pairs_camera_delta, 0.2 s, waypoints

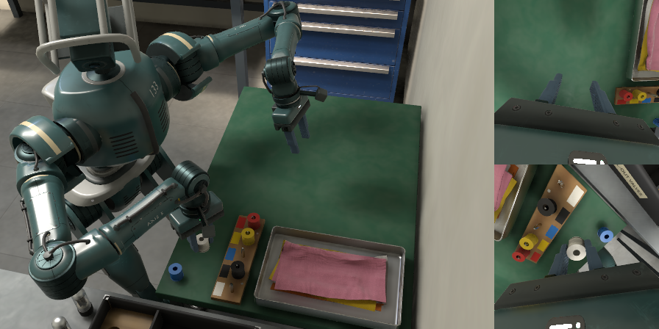R -104 178 1223, 5 71 70, -80 45 -39, 30. L 136 -60 1363, 28 77 58, -48 63 -61, 54. Base. Camera 1076, -6 -71 -70

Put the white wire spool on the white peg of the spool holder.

R: position x=+16 y=+13 z=-15 rotation rx=+0.1 ry=+1.1 rz=+1.1 grip=-3 | L: position x=+0 y=+0 z=+0 | base forward=+0 left=+0 turn_left=+0.0
